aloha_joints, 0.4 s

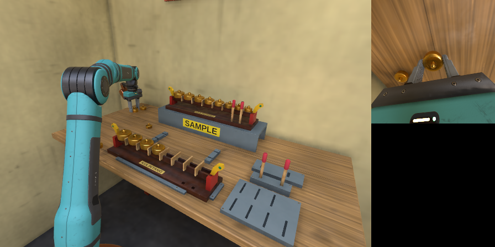R joints -59 23 77 0 80 -55, 487 707 50, 0 0 -100, -91 -41 0, 46. Base. Camera 148 -459 479, 48 78 -41, 85 -52 1
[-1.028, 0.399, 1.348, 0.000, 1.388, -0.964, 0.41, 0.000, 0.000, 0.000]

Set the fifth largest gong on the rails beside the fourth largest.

[-0.960, 0.217, 1.540, -0.001, 1.382, -1.032, 0.33, 0.000, 0.000, 0.000]
